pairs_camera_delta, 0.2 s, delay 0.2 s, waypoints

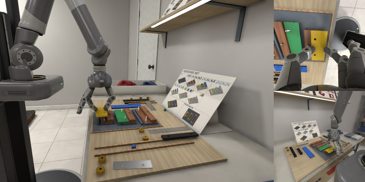R -181 79 734, -3 97 23, -96 3 -27, 27, tips 0 -26 176, 30 97 176, 0 24 178, -30 95 176. Base. Camera 341, 4 -97 -23

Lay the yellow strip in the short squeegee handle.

position x=-2 y=+11 z=+3 rotation rx=-0.1 ry=-0.4 rz=-0.1 grip=-15 thumb thumb_x=+0 thumb_y=+7 thumb_z=-3 index index_x=+0 index_y=+0 index_z=+0 middle middle_x=+0 middle_y=-13 middle_z=-4 ring ring_x=+0 ring_y=+0 ring_z=+0 | base forward=+0 left=+0 turn_left=+0.1
